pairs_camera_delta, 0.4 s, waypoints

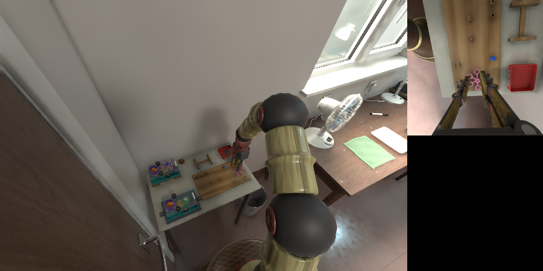R 193 179 1043, 0 68 74, -37 -68 63, 27. Camera 978, 0 -67 -74

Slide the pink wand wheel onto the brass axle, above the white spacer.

position x=+21 y=+3 z=+25 rotation rx=+0.1 ry=-1.0 rz=-1.4
